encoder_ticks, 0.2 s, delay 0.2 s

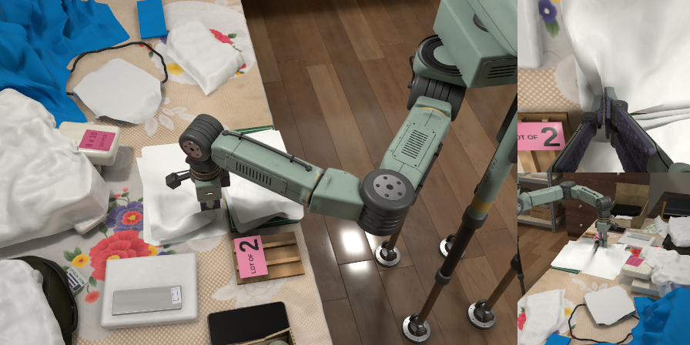R joints -59 93 86 95 -94 -94 143, 752 101 42, 0 -1 -100, 1 -100 1, 2. Torso joints 570. Camera 753 829 1053, -10 -63 -77, -99 15 0
1382,3106,3022,3129,981,978,3675,2,570

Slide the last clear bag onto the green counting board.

1385,3178,2940,3165,915,940,3619,2,570
